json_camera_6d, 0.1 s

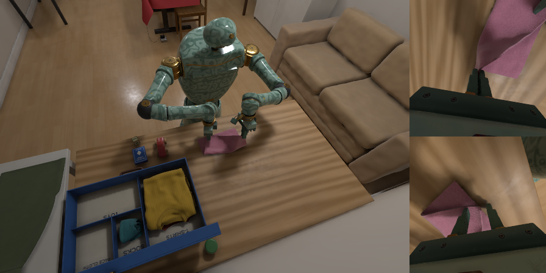R 25 -9 1075, 4 55 83, 7 -83 55, 38. L 207 -5 982, 0 73 69, -31 -65 69, 3. Base. Camera 1677, 4 -54 -84
{"right": {"position": [0.025, -0.009, 1.075], "rotation": [-0.997, -0.041, 0.071, 0.073, -0.832, 0.550], "gripper": 0.038}, "left": {"position": [0.207, -0.005, 0.982], "rotation": [-0.949, 0.215, -0.229, -0.315, -0.654, 0.688], "gripper": 0.003}, "base": [0.000, 0.000, 0.000]}

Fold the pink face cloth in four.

{"right": {"position": [0.025, -0.006, 1.073], "rotation": [-0.997, -0.040, 0.071, 0.073, -0.832, 0.549], "gripper": 0.031}, "left": {"position": [0.207, -0.005, 0.982], "rotation": [-0.949, 0.215, -0.229, -0.315, -0.653, 0.689], "gripper": 0.003}, "base": [0.000, 0.000, 0.000]}
